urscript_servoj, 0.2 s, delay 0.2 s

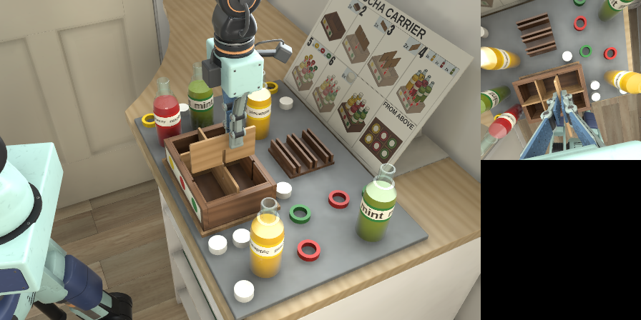R joints -29 15 -14 114 5 51 -6, 430 127 160, -1 1 -100, 32 -95 -1, 4. Torso joints 400. Base. Camera 355 -557 738, 9 73 -68, 99 -12 0
servoj([-0.5128, 0.2690, -0.2396, 1.9877, 0.0900, 0.8974, -0.0965])
rq_move(248)
set_torso([0.400])
set_base([0.000, 0.000, 0.0000])

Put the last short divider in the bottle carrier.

servoj([-0.5300, 0.2769, -0.2424, 1.9915, 0.0692, 0.8838, -0.0618])
rq_move(255)
